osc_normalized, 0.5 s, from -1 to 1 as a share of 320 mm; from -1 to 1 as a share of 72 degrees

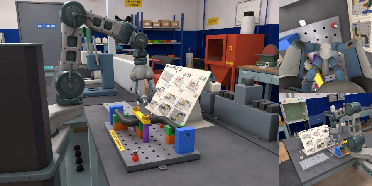R 259 -422 144, -2 -9 -100, -74 -67 8, 36, tips 0 -30 157, 31 0 158, 0 25 156, -24 0 155. Base. Camera -761 -294 401, 97 -10 -22, -11 -99 -1

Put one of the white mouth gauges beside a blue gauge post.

[0.227, 0.318, 0.002, 0.050, 0.016, 0.123, 0.73, 0.000, 0.000, 0.000, 0.000, -0.003, 0.000, 0.003, 0.000, 0.000, 0.000, -0.003, 0.003, 0.000, 0.000, 0.000]
